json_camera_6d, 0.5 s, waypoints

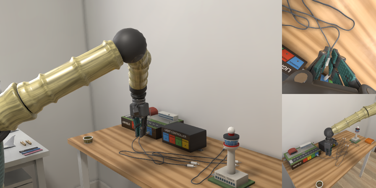R -1 188 1602, 6 97 22, -88 -5 47, 10. Camera 594, -5 -98 -21
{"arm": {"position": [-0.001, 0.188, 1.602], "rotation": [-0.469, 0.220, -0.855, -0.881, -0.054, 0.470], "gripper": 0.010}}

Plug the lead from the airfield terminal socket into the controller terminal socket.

{"arm": {"position": [0.052, 0.204, 1.574], "rotation": [-0.779, 0.181, -0.601, -0.625, -0.138, 0.768], "gripper": 0.000}}
